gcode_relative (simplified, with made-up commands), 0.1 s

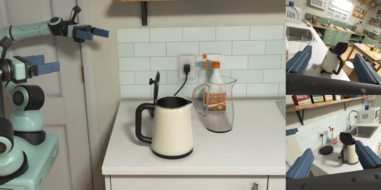R 188 -179 1320, 75 65 -7, 66 -75 0, 94. L 275 261 1298, 87 -49 -7, -48 -87 13, 94. Camera 580 -1472 1722, -7 93 -37, 100 6 -4

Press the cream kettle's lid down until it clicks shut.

T2 G91 G1 X11.7 Y-13.6 Z8.6 A0.5 B-0.9 C1.2 S94.0
